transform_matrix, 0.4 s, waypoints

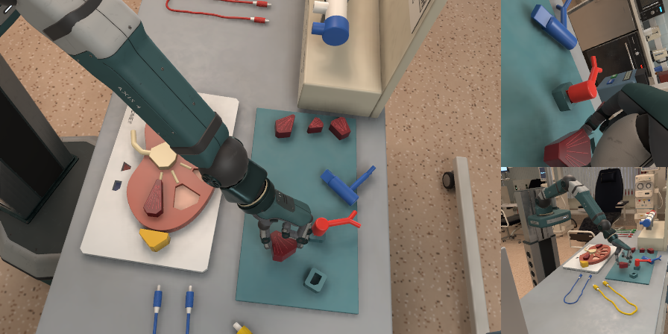R 777 -11 907, 18 -35 -92, 89 46 0, 28, tips 15 17 124, 15 75 126, 6 45 63. Camera 779 -253 1664, -15 42 -90, 90 44 5
matrix: -0.424 0.887 0.183 0.777 0.813 0.462 -0.353 -0.011 -0.398 -0.001 -0.917 0.907; gripper: 0.028; thumb: 0.015 0.017 0.124; index: 0.015 0.075 0.126; middle: 0.006 0.045 0.063

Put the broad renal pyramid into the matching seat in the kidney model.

matrix: -0.332 0.938 0.101 0.614 0.897 0.347 -0.274 -0.010 -0.292 0.000 -0.956 0.928; gripper: 0.013; thumb: 0.016 0.025 0.123; index: 0.016 0.067 0.125
